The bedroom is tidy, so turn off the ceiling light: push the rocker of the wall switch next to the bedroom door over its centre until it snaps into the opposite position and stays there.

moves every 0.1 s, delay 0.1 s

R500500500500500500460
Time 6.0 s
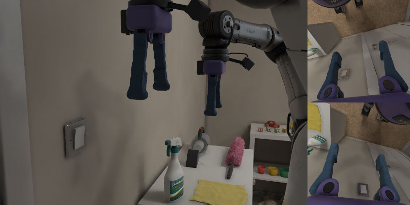C509 R535538439500600500467500406100e598494487 L494517368500600500467500406100e513480292

R495501499500500502460
R488503499500500506460
R476506497500500510460
R462509496499500514460
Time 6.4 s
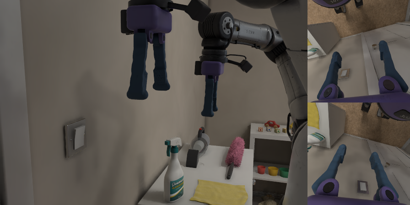C509 R531539439494600500467498406060e598494487 L494517368500600500467500406100e513480292

R452510494499500516460
R447511494499500517460
R445511494499500518464
R445511494499500518500
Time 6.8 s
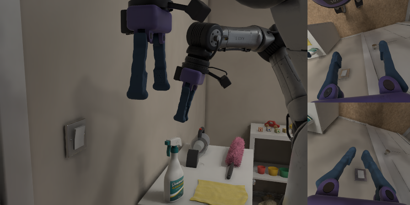C509 R510544436471596499469489406012e591492485 L494517368500600500467500406100e513480292

R446511494500500518500e473505500
R445511495500500518500e469512504
R445510496499500518500e467518507
R445509496499499518500e466522507
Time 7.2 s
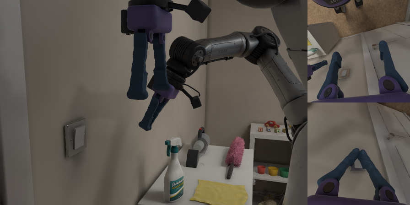C509 R486549434448585499472481406000e579494484 L494517368500600500467500406100e513480292

R446508497499500518500e469517502
R447508498499500518500e473511496
R452506500499500517500e477509495
R459504503499500515500e481511497
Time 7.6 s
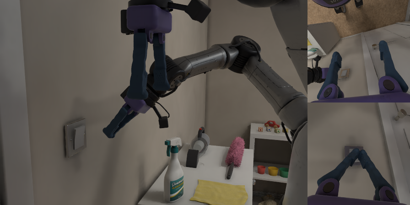C509 R462552433428570497478474406000e565501485 L494517368500600500467500406100e513479292

R470501504499500512500e486512501
R482500504500500508500e492510503
R491499502500500505500
R496499500
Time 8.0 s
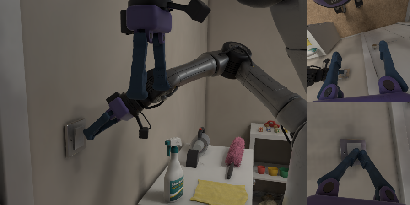C509 R451553434419559497482471406000e558505484 L494517368500600500467500406100e513480292

R499499500
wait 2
R499500501
R496499501e498504501
R495498501e496506502
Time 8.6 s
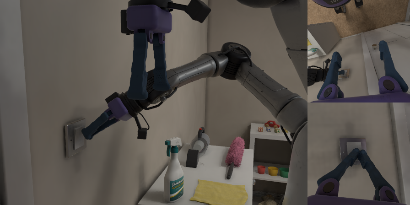C509 R450553434418557497483470406000e558506484 L494517368500600500467500406100e513480292

R495499501e496506502
R495499501e496505501
R495500502e497505501
R494500502e496505501
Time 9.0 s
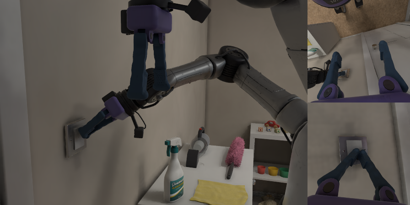C509 R448552435418558497483470406000e556508485 L494517368500600500467500406100e513480292

R494500502e496506501
R500500500e501499500
hold
hold
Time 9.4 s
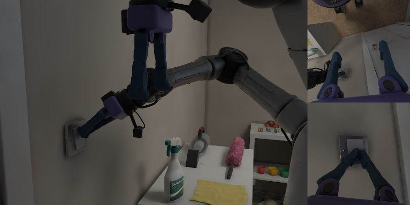C509 R448552435418557497483470406000e555510485 L494517368500600500467500406100e513480292

hold
hold
hold
R509498497
R520495495500500500540
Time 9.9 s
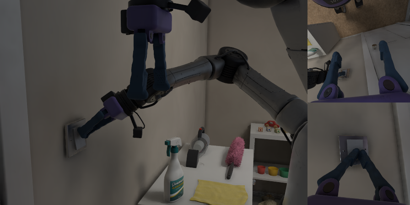C509 R448552435418558497483470406000e555509485 L494517368500600500467500406100e513480292

R531489495500500500540
R538483497500500500540e527493511
R542478498500500500540e531494512
R541476499500500500540e533494510
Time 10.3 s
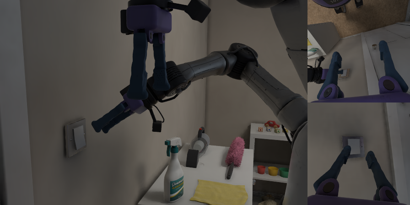C509 R462547433418557497483470406047e564506488 L494517368500600500467500406100e513480292

R534479500500500500540e528495507
R524485500500500499518e520497505
R512492500
hold
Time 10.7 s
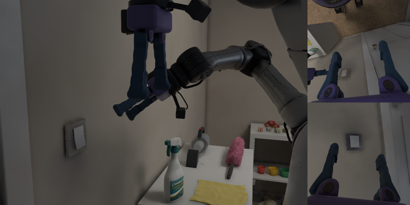C509 R476539433418557497483470406100e576504492 L494517368500600500467500406100e513480292

hold
hold
hold
R500500500
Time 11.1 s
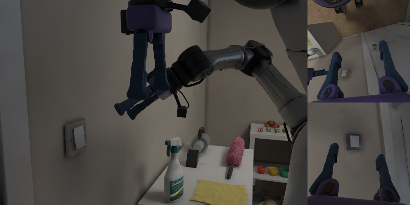C509 R476538433418557497483470406100e577504492 L494517368500600500467500406100e513480292

hold
hold
hold
hold
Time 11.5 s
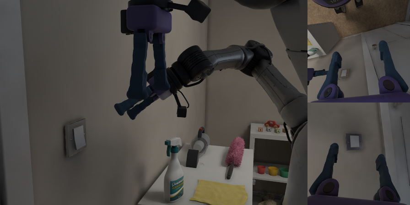C509 R476538433418558497483470406100e577504492 L494517368500600500467500406100e513480292

hold
hold
hold
hold
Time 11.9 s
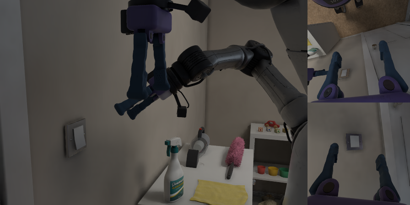C509 R476538433418557497483470406100e577504492 L494517368500600500467500406100e513480292

done
